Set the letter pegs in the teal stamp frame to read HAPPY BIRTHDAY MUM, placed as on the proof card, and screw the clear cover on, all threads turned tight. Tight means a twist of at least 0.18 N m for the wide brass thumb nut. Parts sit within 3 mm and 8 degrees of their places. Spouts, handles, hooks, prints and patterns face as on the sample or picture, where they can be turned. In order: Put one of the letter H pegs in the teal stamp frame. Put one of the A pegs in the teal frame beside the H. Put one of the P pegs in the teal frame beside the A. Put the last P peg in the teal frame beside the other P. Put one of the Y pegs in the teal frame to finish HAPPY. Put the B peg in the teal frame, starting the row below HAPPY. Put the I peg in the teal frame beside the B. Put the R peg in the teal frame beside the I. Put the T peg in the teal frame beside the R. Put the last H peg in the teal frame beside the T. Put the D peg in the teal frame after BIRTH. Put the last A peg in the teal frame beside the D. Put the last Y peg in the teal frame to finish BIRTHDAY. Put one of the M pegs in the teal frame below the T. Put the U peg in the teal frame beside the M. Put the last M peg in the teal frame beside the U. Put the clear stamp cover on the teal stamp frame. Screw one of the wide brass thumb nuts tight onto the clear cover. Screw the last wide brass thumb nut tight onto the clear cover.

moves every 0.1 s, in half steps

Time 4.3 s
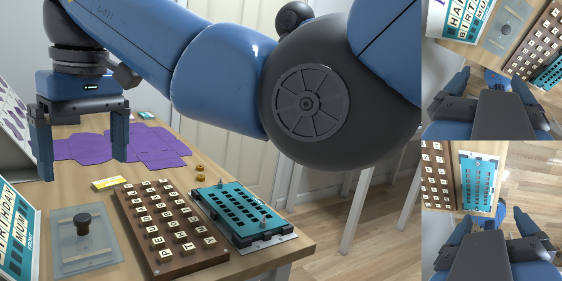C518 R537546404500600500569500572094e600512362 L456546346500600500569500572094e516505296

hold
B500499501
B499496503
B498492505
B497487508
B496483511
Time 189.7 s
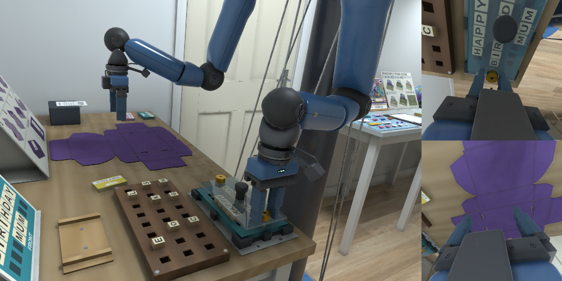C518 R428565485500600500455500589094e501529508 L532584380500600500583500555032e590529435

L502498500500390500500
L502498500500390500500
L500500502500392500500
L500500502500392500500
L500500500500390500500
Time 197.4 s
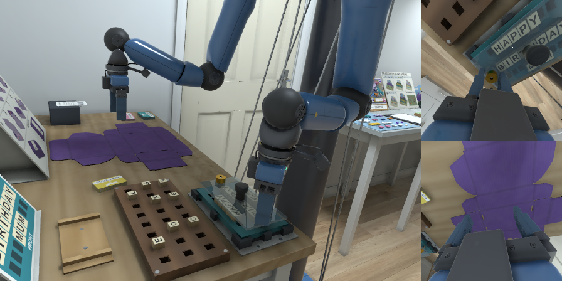C518 R428565485500600500455500589094e501529508 L532584380500600500525500597032e591529435

L500498500500390500500
L500498500500390500500
L500500500500392500500
L502500500500392500500
L502500500500390502500
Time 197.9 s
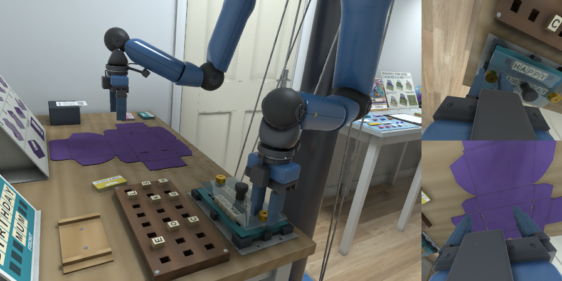C518 R428565485500600500455500589094e501529508 L532584380500600500437501578032e590529435

L500500500500390502500
L500498502500392500500
L500498500500392500500
L500500500500390500500
L500500500500390500500
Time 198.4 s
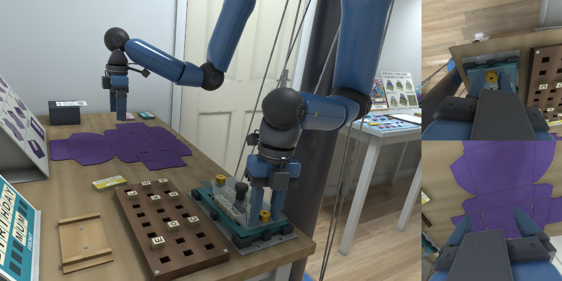C518 R428565485500600500455500589094e501529508 L533584381500600500403500475032e591529435

L500500500500390502500
L500500500500392502500
L500500500500392500500
L500498500500390500500
L500498500500390500500
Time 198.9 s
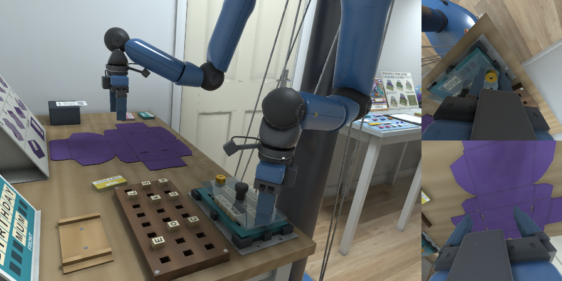C518 R428565485500600500455500589094e501529508 L532584380500600500463500407032e591529435

L500500502500392500500
L500500500500392500500
L500500500500398500500
L500500500500436502500
hold
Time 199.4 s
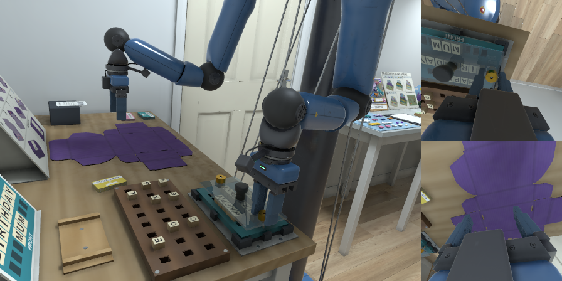C518 R428565485500600500455500589094e501529508 L532584380500600500550500414032e590529435

hold
L500498500500500500467
hold
hold
hold
L500500500500508500500
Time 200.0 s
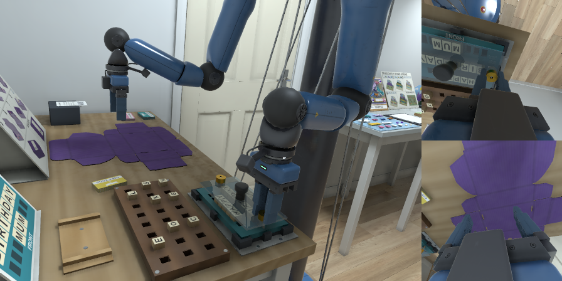C518 R428565485500600500455500589094e501529508 L532584380500600500551500414025e590529435

L500500500500546500500
L500500500500588498500
L500500500500606498500
L500500500500608500500
L500500500500610500500
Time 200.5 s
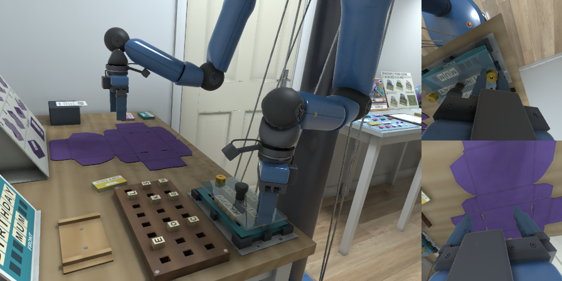C518 R428565485500600500455500589094e501529508 L532584381500600500477500403025e590529435

L500500500500610500500
L500500500500610500500
L500500500500608500500
L500500500500608500500
L500500498500610500500
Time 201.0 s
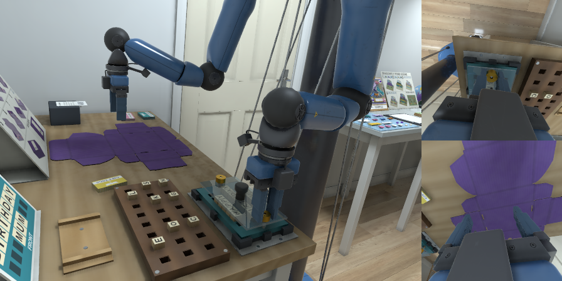C518 R428565485500600500455500589094e501529508 L533584381500600500405500470025e591529435

L500500498500610500500
L500500498500610500500
L500500498500610500500
L500500498500608500500
L500500500500608500500
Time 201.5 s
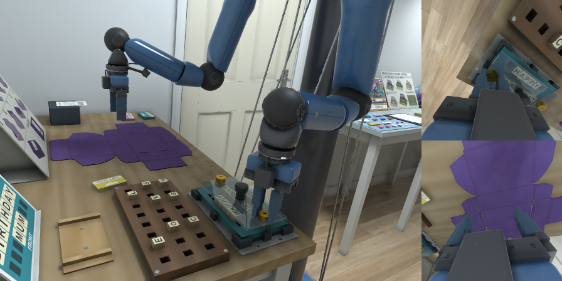C518 R428565485500600500455500589094e501529508 L533584381500600500426500567025e590529435

L500500500500610500500
L500500500500610500500
L500500500500610500500
L500500500500608500500
L500500500500610500500
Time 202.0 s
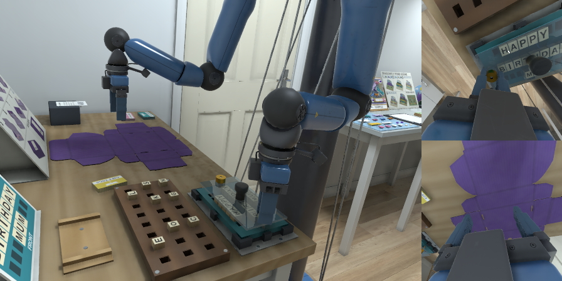C518 R428565485500600500455500589094e501529508 L533584381500600500521500598024e590529435

L500500500500610500500
L500500500500610500500
L500500500500610500500
L500500500500608500500
L500500500500608500500
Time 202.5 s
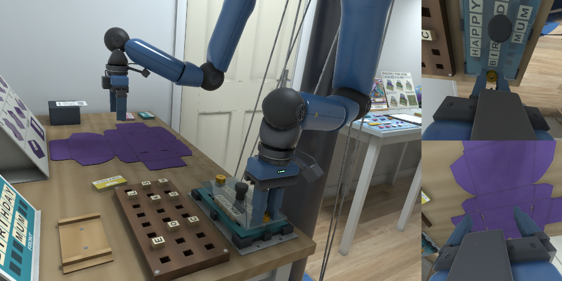C518 R428565485500600500455500589094e501529508 L533584380500600500591500541024e590529435

L500500500500610500500
L500500500500610500500
L500500500500602500510
L500500500500562500508
L500500500500522500500
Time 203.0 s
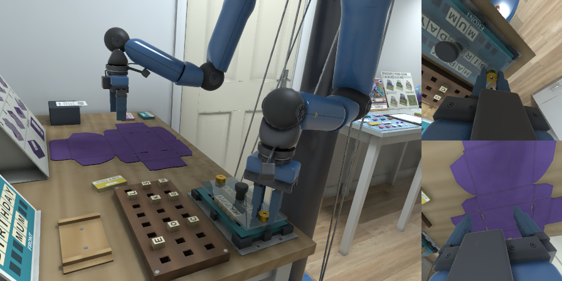C518 R428565485500600500455500589094e501529508 L533584380500600500584500446024e590529435

hold
hold
hold
hold
hold
L500500500500456500500
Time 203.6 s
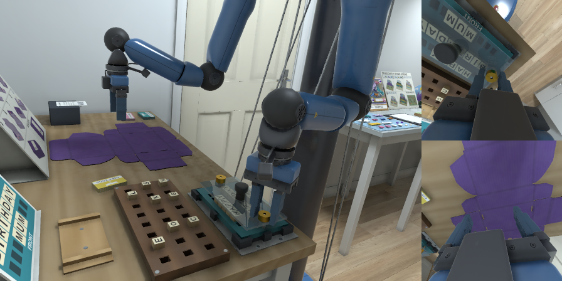C518 R428565485500600500455500589094e501529508 L533584380500600500583500444032e590529435

L500500500500412500500
L500500500500398500500
L500498500500396500500
L500498500500396500500
L500500500500396500500
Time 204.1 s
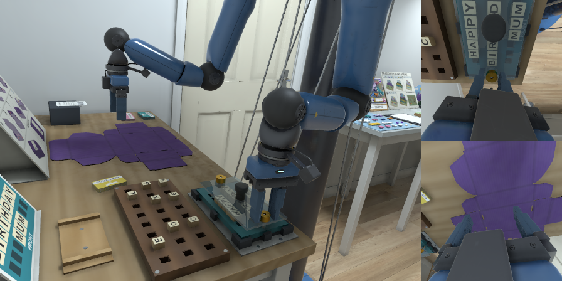C518 R428565485500600500455500589094e501529508 L532584380500600500591500541032e590529435

L500500500500396500500
L500500502500396500500
L500498502500396500500
L500498500500396500500
L500500500500398500500
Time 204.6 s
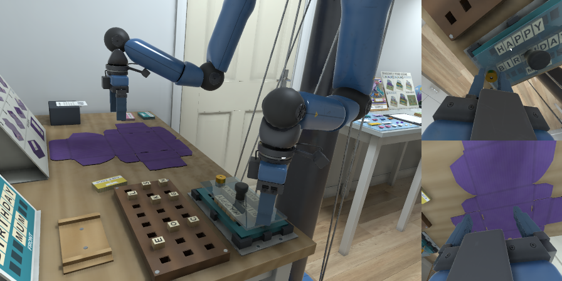C518 R428565485500600500455500589094e501529508 L532584381500600500525500597032e590529435

L500500500500398500500
L502500500500396500500
L502500500500396500500
L500500500500396500500
L500498500500396500500
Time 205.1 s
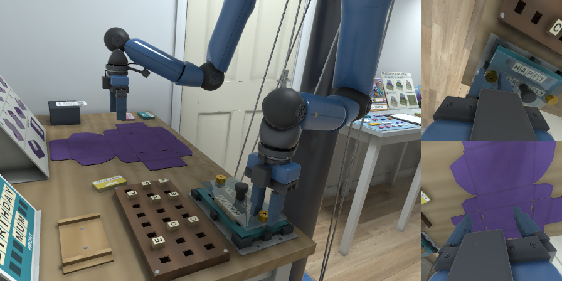C518 R428565485500600500455500589094e501529508 L533584381500600500426500567032e591529435

L500498500500398500500
L500500500500398500500
L500500500500396502500
L500500500500396502500
L500500500500396500500
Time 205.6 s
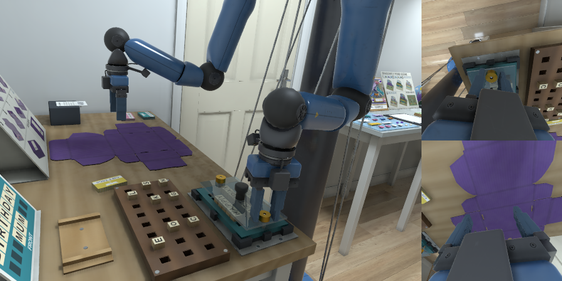C518 R428565485500600500455500589094e501529508 L533584380500600500403500475032e591529435

L500500500500396500500
L500498500500398500500
L500498500500396500500
L500500500500396500500
L500500502500398500500
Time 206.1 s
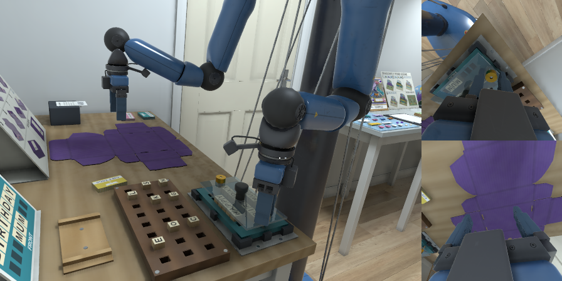C518 R428565485500600500455500589094e501529508 L533584380500600500467500406032e590529435

L500500500500398500500
L500498500500404500500
L500498500500440500500
L500500500500478500500
hold
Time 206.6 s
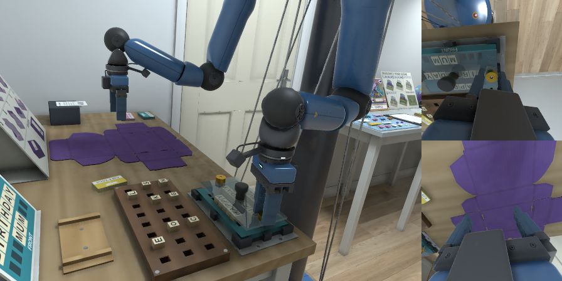C518 R428565485500600500455500589094e501529508 L532584380500600500523500403032e590529435

L500500500500500500467
hold
hold
hold
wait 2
L500498500500508500500
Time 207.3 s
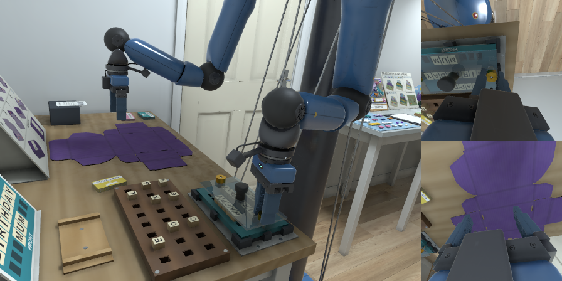C518 R428565485500600500455500589094e501529508 L532584380500600500523500403025e590529435

L500500500500544500500
L500500500500584500500
L500500500500600500500
L500500500500602500500
L500500500500604500500
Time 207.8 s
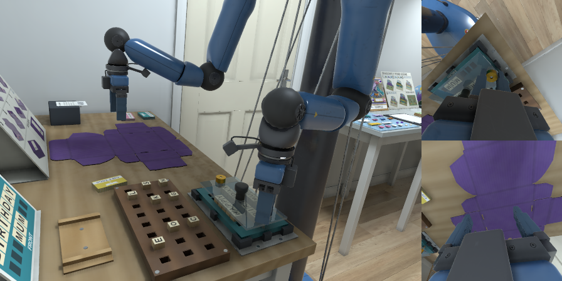C518 R428565485500600500455500589094e501529508 L532584381500600500462500408025e590529435

L500500500500604500500
L500500500500604500500
L500500500500604500500
L500500500500602500500
L500500500500604500500
